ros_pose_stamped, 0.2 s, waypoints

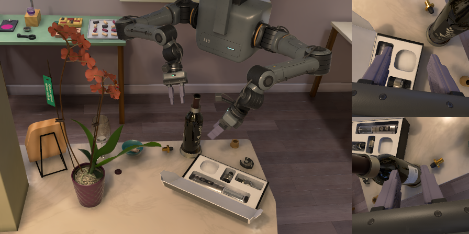R 525 47 237, 45 47 -76, 42 -86 -29, 34. L 593 265 232, 16 -48 -86, -98 -17 -9, 60. Base. Camera 1656 711 1150, -69 -40 -60, -55 83 7
right_pose: {position: {x: 0.5248, y: 0.0469, z: 0.2368}, orientation: {x: -0.923, y: -0.165, z: -0.279, w: 0.207}}
right_gripper: {position: 0.0339}
left_pose: {position: {x: 0.5934, y: 0.2651, z: 0.2324}, orientation: {x: 0.730, y: -0.631, z: 0.225, w: 0.134}}
left_gripper: {position: 0.0598}
base: {forward: 0.0000, left: 0.0000, turn_left: 0.000}

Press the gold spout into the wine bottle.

right_pose: {position: {x: 0.5357, y: 0.0398, z: 0.2224}, orientation: {x: -0.946, y: -0.101, z: -0.235, w: 0.199}}
left_pose: {position: {x: 0.5711, y: 0.2502, z: 0.2653}, orientation: {x: 0.718, y: -0.608, z: 0.280, w: 0.191}}
base: {forward: 0.0002, left: 0.0001, turn_left: 0.000}
